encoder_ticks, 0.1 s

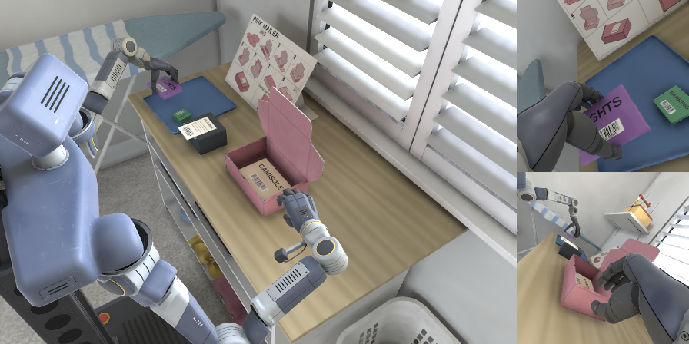R joints 52 49 -51 79 112 -82 -67, 506 -147 889, 12 63 -77, 14 75 64, 25, tips 15 27 124, 21 67 125, 4 67 125, -12 68 122, -27 70 109. L joints 75 65 -39 60 56 -80 -27, 470 635 848, 1 0 -100, -99 -17 -1, 86, tips 15 2 125, 21 -99 126, 4 -99 126, -13 -98 122, -27 -96 106. Torso joints 443. Base. Camera 86 -719 1773, 35 60 -72, 86 -52 -1
2640,2608,1464,2948,3325,1112,1280,25,15,27,124,21,67,125,4,67,125,-12,68,122,-27,70,109,2906,2783,1609,2735,2679,1138,1741,86,15,2,125,21,-99,126,4,-99,126,-13,-98,122,-27,-96,106,443,0,0,2048

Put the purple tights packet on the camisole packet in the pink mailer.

2640,2607,1464,2948,3324,1112,1279,26,15,27,124,21,67,125,4,68,125,-12,68,122,-27,69,109,2900,2773,1583,2845,2673,1099,1836,71,16,-5,127,21,-93,127,4,-97,126,-12,-96,121,-28,-97,107,444,0,0,2048
